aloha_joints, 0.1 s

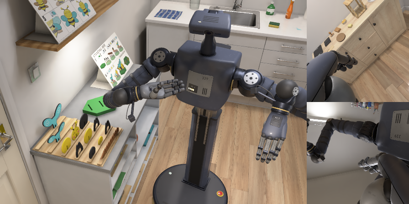R joints 47 35 -30 113 -28 63 -19, 387 -30 576, 1 73 69, -76 45 -47, 96, tips 15 -12 123, 21 106 124, 4 106 125, -13 107 122, -28 104 102. L joints 56 79 -17 125 83 -98 38, 423 358 457, 0 0 -100, -100 0 0, 96, tips 15 12 123, 21 -106 124, 4 -106 125, -13 -107 122, -28 -104 102. Torso joints 790. Base. Camera 1286 347 1223, -71 -36 -60, -46 89 2
[0.982, 1.373, -0.301, 2.183, 1.441, -1.710, 0.666, 1.00, 0.015, 0.012, 0.123, 0.021, -0.106, 0.124, 0.004, -0.106, 0.125, -0.013, -0.107, 0.122, -0.028, -0.104, 0.102, 0.814, 0.604, -0.515, 1.976, -0.483, 1.108, -0.324, 1.00, 0.015, -0.012, 0.123, 0.021, 0.106, 0.124, 0.004, 0.106, 0.125, -0.013, 0.107, 0.122, -0.028, 0.104, 0.102, 0.790, 0.000, 0.000, 0.000]

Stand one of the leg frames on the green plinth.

[0.976, 1.377, -0.301, 2.186, 1.441, -1.705, 0.667, 1.00, 0.015, 0.012, 0.123, 0.021, -0.106, 0.124, 0.004, -0.106, 0.125, -0.013, -0.107, 0.122, -0.028, -0.104, 0.102, 0.628, 0.594, -0.382, 1.986, -0.254, 1.032, -0.089, 1.00, 0.015, -0.012, 0.123, 0.021, 0.106, 0.124, 0.004, 0.106, 0.125, -0.013, 0.107, 0.122, -0.028, 0.104, 0.102, 0.791, 0.000, 0.000, 0.000]
